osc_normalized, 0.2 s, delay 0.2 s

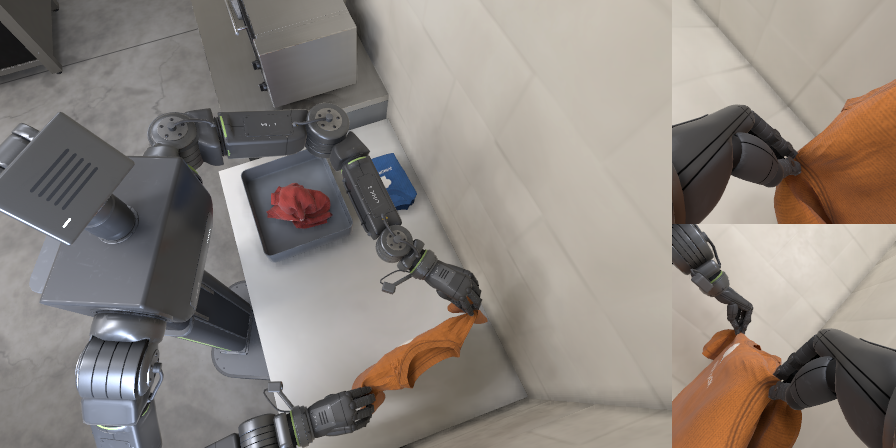R 464 -235 434, 67 25 -70, 65 25 72, 0, tips 13 32 105, 18 45 106, 3 44 107, -11 40 103, -23 40 92. L 672 -64 432, 60 -37 -71, -60 38 -71, 0, tips 15 -31 104, 19 -44 106, 3 -43 106, -10 -38 103, -23 -40 92. Base. Camera 448 -218 1208, -7 39 -92, 100 5 -5

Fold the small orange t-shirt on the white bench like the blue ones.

[-0.026, -0.043, -0.012, 0.009, -0.025, -0.035, 1.00, 0.000, 0.000, 0.000, 0.000, 0.000, 0.000, 0.000, 0.000, 0.000, 0.000, 0.000, 0.000, 0.000, 0.000, 0.000, 0.047, -0.178, -0.013, -0.011, -0.018, -0.063, 1.00, 0.000, 0.000, 0.000, 0.000, 0.000, 0.000, 0.000, 0.000, 0.000, 0.000, 0.000, 0.000, 0.000, 0.000, 0.000, 0.000, 0.000, 0.000]
